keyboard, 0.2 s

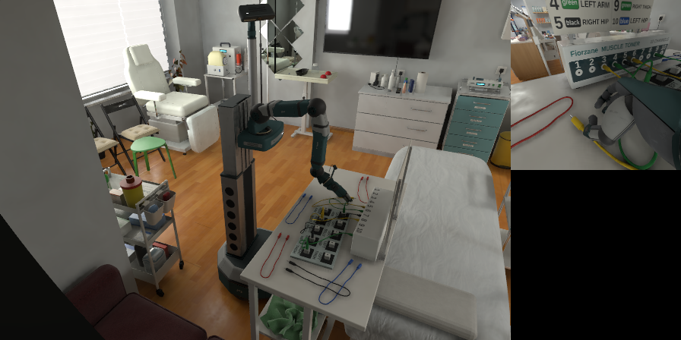R 490 1045 1499, 65 74 18, 27 0 -96, 9, tips 18 30 106, 18 64 108, 7 43 74. Base. Camera 1915, -1 49 87, 100 3 0

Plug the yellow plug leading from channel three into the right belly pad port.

> d13 f5 w13 q2
